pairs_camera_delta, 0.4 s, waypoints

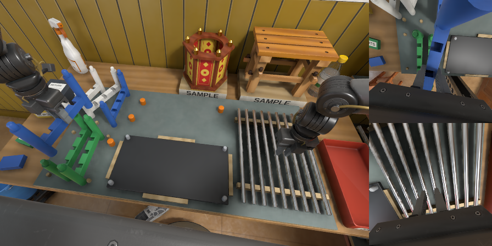R 364 108 660, 0 59 81, 99 11 -8, 20. L -389 -15 571, 3 57 82, 96 22 -19, 24. Base. Head 9 54. Camera 718, 0 -58 -81

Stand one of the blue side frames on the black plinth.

R: position x=+0 y=+0 z=+0 grip=-1 | L: position x=+143 y=+24 z=-8 rotation rx=-0.7 ry=-1.4 rz=-1.9 grip=-24
